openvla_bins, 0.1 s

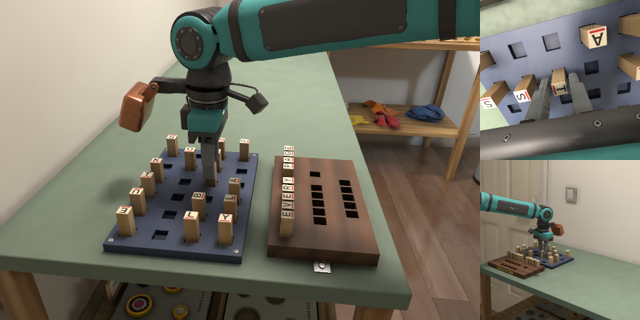R -52 13 667, -1 87 49, -12 48 -87, 26. Camera 371, 1 -87 -49

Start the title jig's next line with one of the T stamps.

128 128 128 128 128 128 0
